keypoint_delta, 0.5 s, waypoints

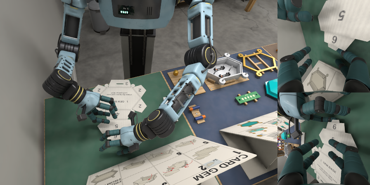R -100 574 288, 68 72 -14, -73 65 -21, 23, tips 19 -20 131, 19 20 131, -19 20 131, -19 -20 131. L -90 609 179, -74 66 -12, 66 75 3, 64, tips 18 40 131, 19 -40 131, -19 -40 131, -19 40 131. Base. Camera 654, 1 82 57, 100 -2 0

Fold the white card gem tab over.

R509516482496504487486505483t500500500i500500500m500500500r500500500 L495500501504504499498497499t500500500i500500500m500499501r500500500 B500500500
